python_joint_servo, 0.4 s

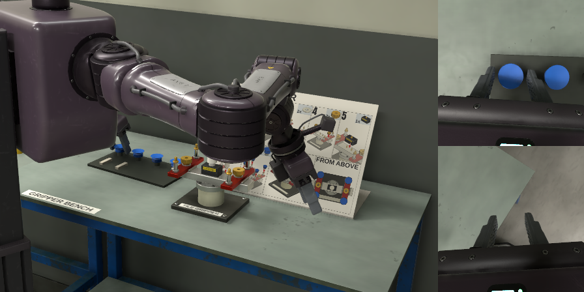R joints 100 95 -99 132 -80 -23 -26, 393 -403 183, 37 -20 -91, -49 -87 0, 43. L joints 93 84 -124 110 -40 -24 -56, 450 421 34, 39 11 -91, 28 -96 1, 51. Torso joints 765. Base. Camera -486 -1145 714, 61 71 -35, 77 -64 3
right.servo_j([1.739, 1.666, -1.726, 2.312, -1.399, -0.403, -0.455])
right.gripper.move(0.043)
left.servo_j([1.619, 1.462, -2.156, 1.916, -0.702, -0.417, -0.983])
left.gripper.move(0.051)
torso.move(0.765)
base.move(0.000, 0.000, 0.000)

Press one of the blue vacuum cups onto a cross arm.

right.servo_j([1.739, 1.665, -1.726, 2.312, -1.399, -0.403, -0.454])
left.servo_j([1.617, 1.462, -2.156, 1.915, -0.701, -0.416, -0.984])
left.gripper.move(0.000)
